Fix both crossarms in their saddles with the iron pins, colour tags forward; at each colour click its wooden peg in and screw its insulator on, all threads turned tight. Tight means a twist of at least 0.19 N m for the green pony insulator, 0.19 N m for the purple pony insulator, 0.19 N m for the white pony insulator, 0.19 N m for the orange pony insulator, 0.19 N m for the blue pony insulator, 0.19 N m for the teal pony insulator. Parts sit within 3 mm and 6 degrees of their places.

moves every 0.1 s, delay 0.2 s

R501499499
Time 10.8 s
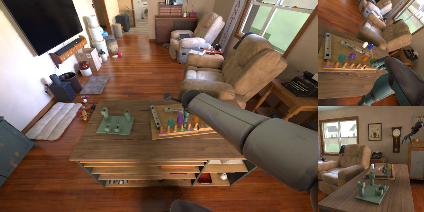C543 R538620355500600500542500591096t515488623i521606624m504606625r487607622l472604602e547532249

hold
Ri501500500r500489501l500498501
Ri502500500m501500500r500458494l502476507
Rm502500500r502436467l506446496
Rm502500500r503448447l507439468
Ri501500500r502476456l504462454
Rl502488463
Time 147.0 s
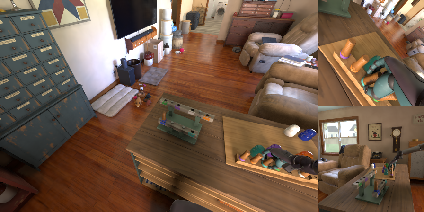C543 R644666316500600499496501600029t515525624i524569625m507569626r490540566l479539559e622588209

Rt500504499i500499500m500497499r500500501
Rt502522492i499492497m499492495r500500497l501500498
Rt503526490i498490496m499490494
Rm500489495r500500497l501501497
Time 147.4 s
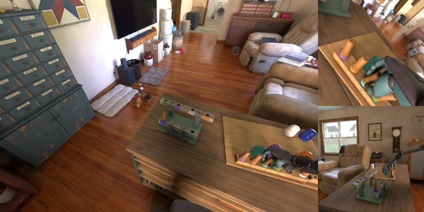C543 R644666316500600500496500600022t515529624i524565625m506566626r490540566l478539559e622588209

Rt502524490i498488496m500488495r500500497l501501497
Rt502527489i499486496m500485495
Rt503528488i498485495m500484494r500500497l500500498
Rr500501497l500500498
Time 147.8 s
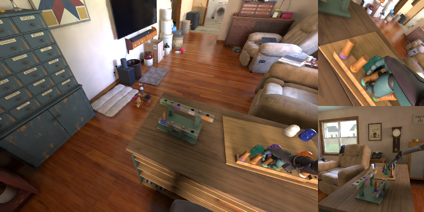C543 R644666316500600499496501600018t516532623i523565624m506566624r490540562l479540556e622588209

Rt503530487i498485495m500484493l500500498
Rm499483493r500501497l500501498
R499492500t503532486i498484495l500501498
R499477500
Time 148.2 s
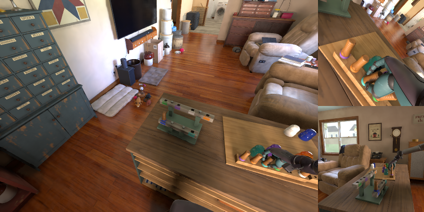C543 R644666316500600500497500600018t516532623i523564624m506566625r490541559l479540553e622588209

R498459501m500482492r500501499l500501499
R495443501
R488436505500501500500t504529486m500483492e484471498
R479435510t504529487i497485495r500501499
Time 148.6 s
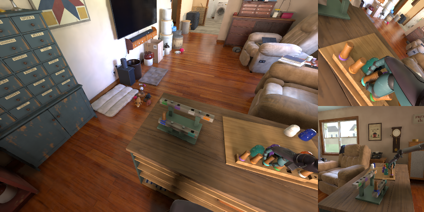C543 R644661316500600499497501600017t515533623i524564625m506566625r490541557l478541552e621585208

R468442515500502500500
R457452521500503500500
R447465525500503500500
R442476529500503500500e479463521
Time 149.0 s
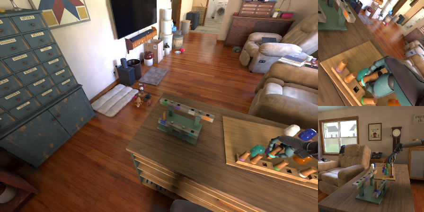C543 R639640319500600500498500600018t516533623i523564625m506566625r490542556l478542551e615574209

R439487530500504500500t503528488i498485495m499484493e479465526
R437495531500504500500
R436501531500504500500
R436505531500504500500
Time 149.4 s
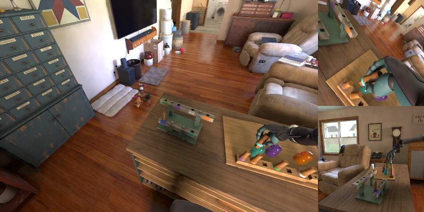C543 R621630328500600499502501600018t516533623i523565625m506566625r490543556l478542551e608562215

R437507530501504501500
R437508530501504501500
R438509530501504500500e464473546
R438509531500504500500e461476549
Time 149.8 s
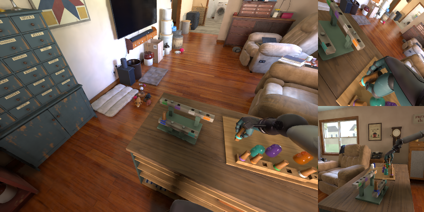C543 R601631339500600499506501600018t516533623i523565625m506566625r490543556l478542551e599549228

R438510530500504500500e460480549
R438511530501504500500e459484549
R438513530501504500500
R439516530501503500500
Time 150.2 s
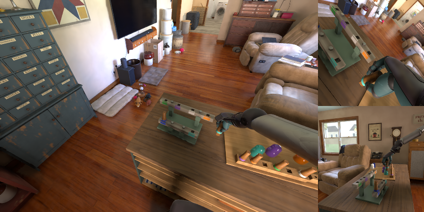C543 R580635349500600499511501599018t516533623i523565625m506566625r490543556l478542551e587541244

R445519526501503500500
R456522520
R470519513500502500500
R484512506
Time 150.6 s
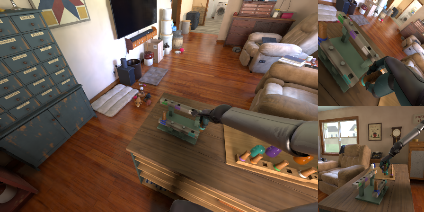C543 R561640359500600499515501599018t516533623i523565625m506566625r490543556l478542551e576539260

hold
R499501499
hold
hold
